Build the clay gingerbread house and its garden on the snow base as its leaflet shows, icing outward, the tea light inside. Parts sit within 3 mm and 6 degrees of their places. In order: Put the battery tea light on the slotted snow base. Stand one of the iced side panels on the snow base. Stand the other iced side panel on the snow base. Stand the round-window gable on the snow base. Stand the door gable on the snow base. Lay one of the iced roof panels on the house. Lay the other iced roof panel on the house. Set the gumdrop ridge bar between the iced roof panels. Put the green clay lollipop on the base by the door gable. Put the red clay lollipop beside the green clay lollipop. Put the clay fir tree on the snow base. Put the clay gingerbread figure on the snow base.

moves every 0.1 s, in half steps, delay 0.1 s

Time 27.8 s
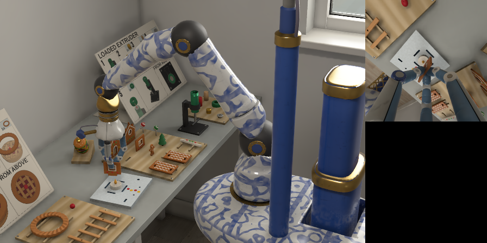C529 R436751645496600494515506599002t500489647i506505646m494505646e500643622

R495520465497530499500
R496526474498524501500
R498528482497514499500
R499524491
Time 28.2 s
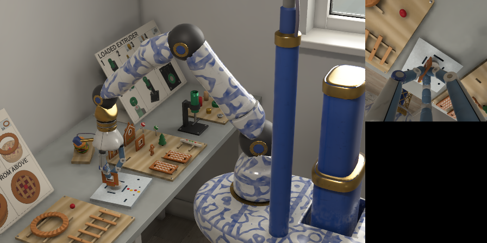C529 R435756638496600493535508593002t500489647i506505646m494505646e498644619

R499514498500502500500
hold
hold
hold
hold
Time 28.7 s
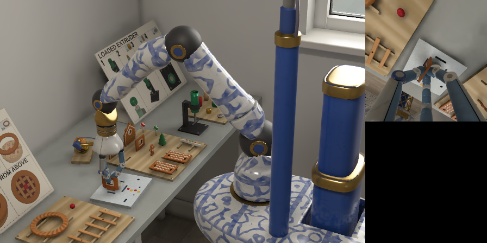C529 R434758637496600493536508593002t500489647i506505646m494505646e496645619

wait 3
R500504500i490492493m508492495
R501508497
R501508497497500499500i491493493m509494494
hold
R501504502
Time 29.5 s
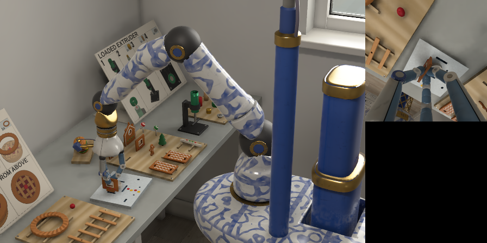C529 R434759637496600492536509593002t500489647i506505646m494505646e495646619

hold
R500504500
R500504500
R500504500
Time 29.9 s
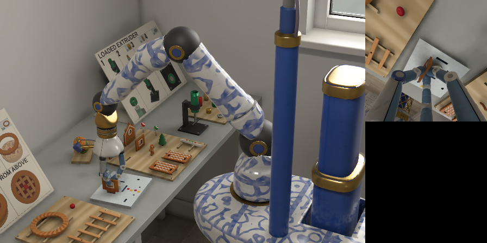C529 R434760637496600491536509593002t500489647i506505646m494505645e495646619

R500504500
hold
hold
hold
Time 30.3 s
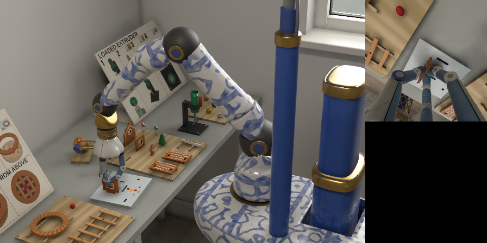C529 R434761637496600491536510593002t500489647i506505646m494505645e495646619

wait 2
R499502503
R500502504
R501502502
R502502499
hold
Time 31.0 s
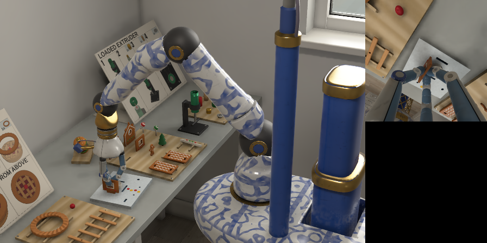C529 R435761637496600491536510593002t500489647i506505646m494505645e495646620

R499502498
hold
R497498499
hold
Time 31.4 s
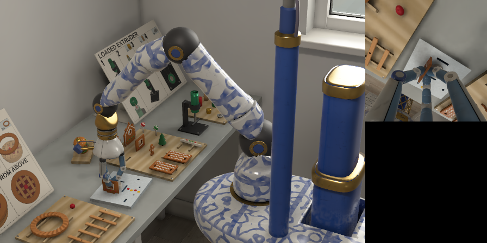C529 R434761637496600491536509593002t500489647i506505646m494505645e494646619

R498500501
R499500503
hold
R501500502
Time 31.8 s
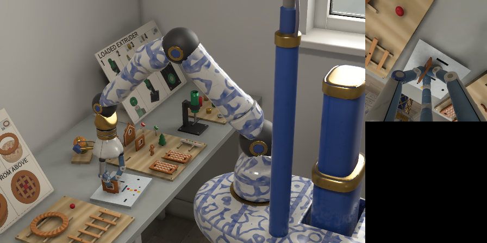C529 R434761637496600491536509593002t500489647i506505646m494505645e494647619

hold
R502500499
hold
hold
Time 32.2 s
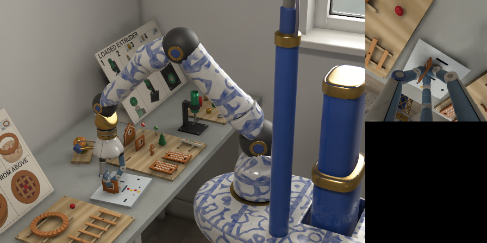C529 R434761637496600491536510593002t500489647i506505646m494505645e494646620

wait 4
R500502500
R498504501497502499500t500508496i493495496m507495496
R499504503t500503499i498498499m502498499
R501502502t500499500i501500500m499500500
